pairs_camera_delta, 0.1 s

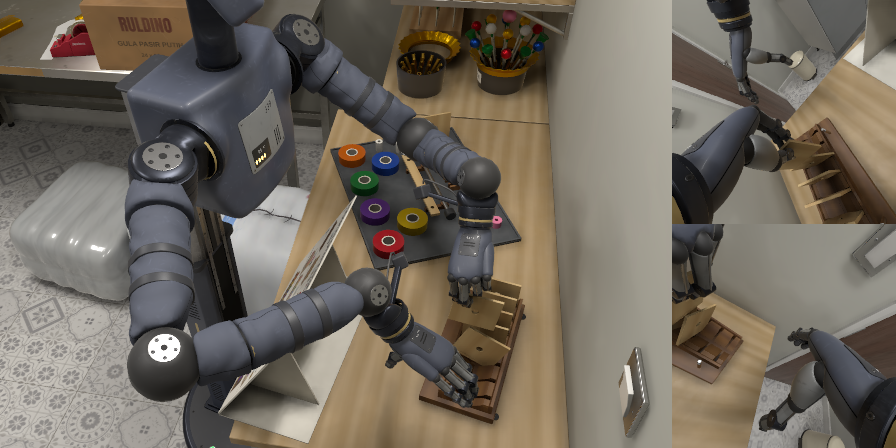R 158 257 1106, 4 72 69, 92 24 -30, 96, tips 15 -23 117, 21 117 118, 4 118 119, -12 118 115, -28 114 95. L 238 132 1212, 20 74 64, 36 -67 65, 0, tips 15 -38 124, 24 -54 125, 7 -53 125, -11 -43 56, -22 -42 51. Base. Camera 1170, -4 -72 -69

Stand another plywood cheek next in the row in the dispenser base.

R: position x=+0 y=-1 z=+0 thumb thumb_x=+0 thumb_y=+0 thumb_z=+0 index index_x=+0 index_y=-1 index_z=+0 middle middle_x=+0 middle_y=+0 middle_z=+0 little little_x=-1 little_y=+1 little_z=-1 | L: position x=+2 y=+45 z=+3 rotation rx=-0.7 ry=+1.0 rz=+0.7 grip=+1 thumb thumb_x=+1 thumb_y=-13 thumb_z=-5 index index_x=-2 index_y=+5 index_z=-2 middle middle_x=-1 middle_y=+7 middle_z=-4 ring ring_x=+0 ring_y=+1 ring_z=+0 little little_x=+0 little_y=+0 little_z=+0 | base forward=+0 left=+0 turn_left=+0.0
